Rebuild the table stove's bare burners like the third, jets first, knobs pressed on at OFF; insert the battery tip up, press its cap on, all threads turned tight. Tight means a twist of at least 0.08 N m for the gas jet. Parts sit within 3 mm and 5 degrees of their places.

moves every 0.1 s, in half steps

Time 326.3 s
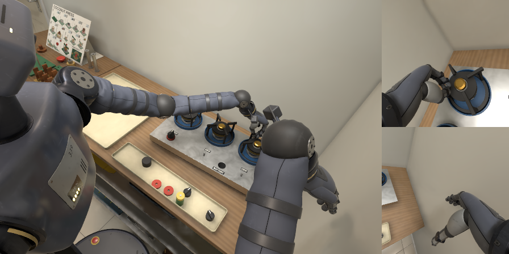C545 R563609313500600500600500506096t515488623i521606624m504606625r487607622l472604602e511600246 L586681427504600493402502481001t514461624i523445625m507445625r490457556l478458551e481640417

hold
L500496497500496500500
L501496498500494500500
hold
Lt505457473i495522488m498522486
hold
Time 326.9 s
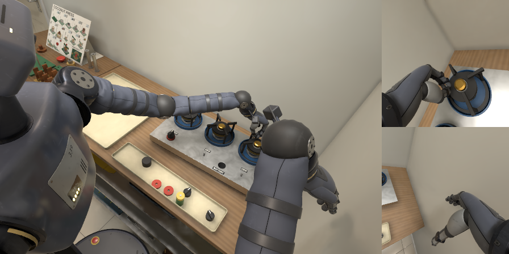C545 R562609313500600500600500506096t515488623i521606624m504606625r487607622l472604602e511600246 L586681427504600493402502478001t514461624i524445625m506444625r490457556l478458551e481640417

hold
L498498499500496500500
L497498500500494500500
hold
hold
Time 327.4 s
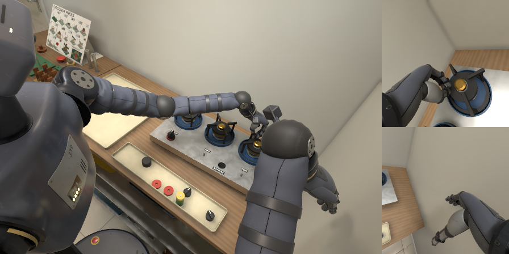C545 R562609313500600500600500506096t515488623i521606624m504606625r487607622l472604602e511600246 L586681427504600493403502476001t514461624i524445625m506444625r490457556l478458551e481640417

L500498500498498499500
Lt506457474i494521489
hold
hold
Lt506465481i496513493m499520489
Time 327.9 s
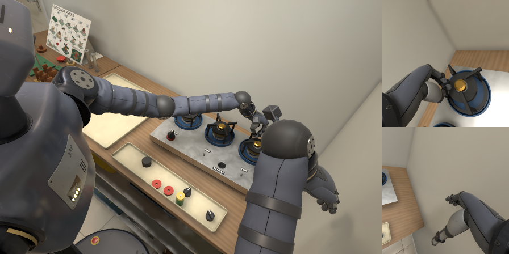C545 R562609312500600500600500506096t515488623i521606624m504606625r487607622l472604602e511600246 L586681426505600493403503475000t511458623i524453622m506442626r490457556l478458551e481640417

L499502502t504488496i499500500m500510496
Lt502503501i501493503m500502500
Lt502504500i501492502m500500499
Lt502505500i501492501m500499498
Lt501505500i500493501m500498499
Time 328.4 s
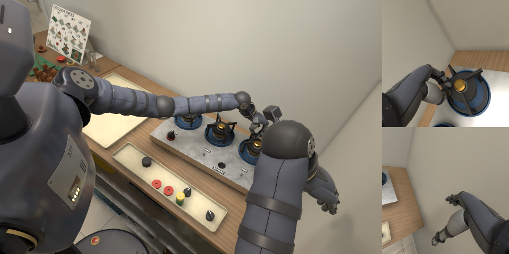C545 R562609312500600500600500506096t515488623i521606624m504606625r487607622l472604602e511600246 L586681426505600493403503475007t513464624i526444624m506440625r490457556l478458551e481641417

L499500504502500501500t501508501i499490502m500494500r500501502l500500502
Li499490501m500496500r500502506l501502505
Lt501504500i499495501r500501504l501503505
Lt501501500r500503504l501502505
L500500497i499501500r500502504l500500503
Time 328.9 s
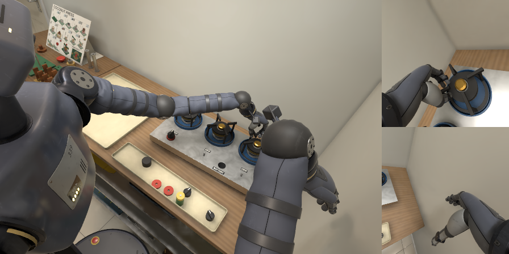C545 R562609312500600500600500506096t515488623i521606624m504606625r487607622l472604602e511600246 L586681427504600493403503475020t514470624i524435625m506436625r490460562l479461557e481640417

Ll500500502
Lr500500502l500500502
Lr500500502
hold
L500498500r500499501
L500482500
L500464500
